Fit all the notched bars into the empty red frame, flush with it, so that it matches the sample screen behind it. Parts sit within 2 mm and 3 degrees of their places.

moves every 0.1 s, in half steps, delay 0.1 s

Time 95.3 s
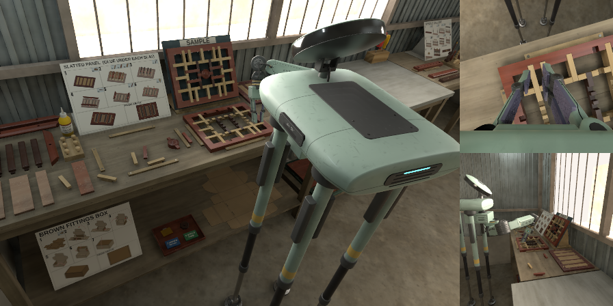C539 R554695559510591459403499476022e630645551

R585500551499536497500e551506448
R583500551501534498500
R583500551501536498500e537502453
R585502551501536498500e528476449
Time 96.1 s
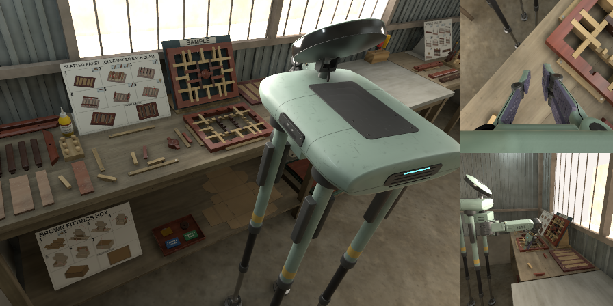C539 R591695581487590459405500530022e647644530

R583500551501536498500
R583502551501536498500e506502492
R583504551501536498500
R579504549503534499500
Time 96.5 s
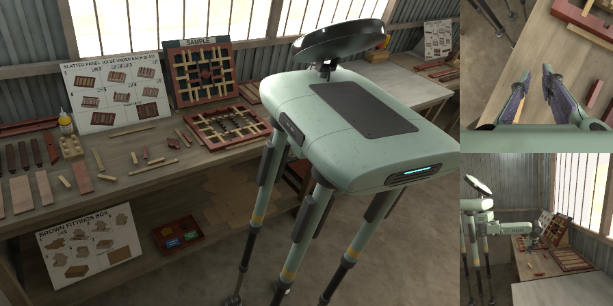C539 R609695592476590464417500555022e649646527

R575506547503532499500
R563510540501524498500
R549512534501516498500
R528516521501508498500
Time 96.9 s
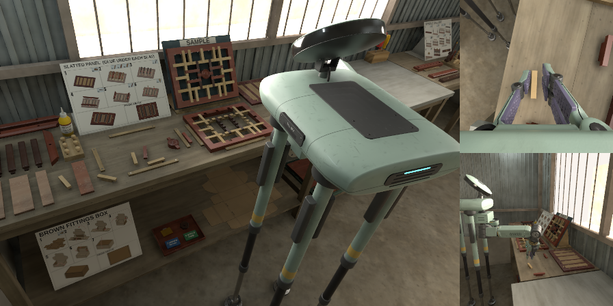C539 R624696601469590470430500572022e649648529

R513518510
R503514503
R499508502
hold
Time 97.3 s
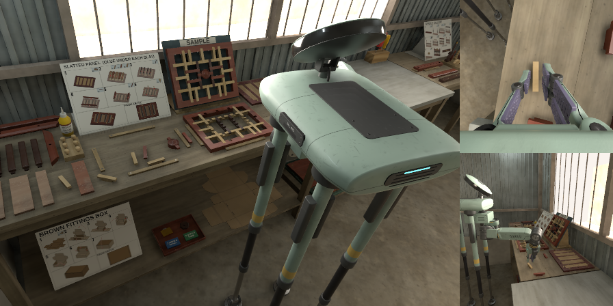C539 R627699603469591471432500573022e649650531

hold
hold
R499512497
R500526496
R499534497
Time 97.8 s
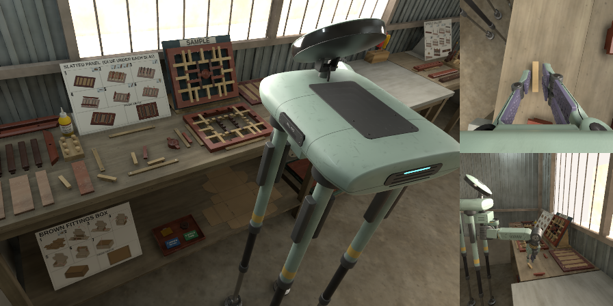C539 R627701603469591471432500573022e649651530

R500532500e503510499
R500526500e502508501
R500516500e502504496
hold
